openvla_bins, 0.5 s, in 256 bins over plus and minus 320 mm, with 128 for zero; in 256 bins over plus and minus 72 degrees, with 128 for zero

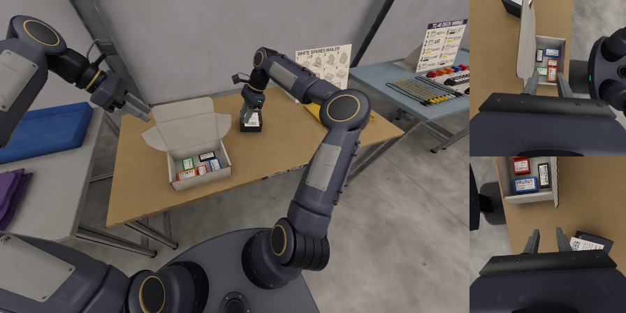R 41 -168 674, -29 69 66, -32 -72 62, 33. L -269 -131 475, 53 40 75, 32 72 -61, 36. Base. Head -18 52. Camera 623, 0 -61 -79

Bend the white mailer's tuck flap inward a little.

128 128 128 128 128 128 78 132 126 126 128 130 126 83 128 128 128 128 128
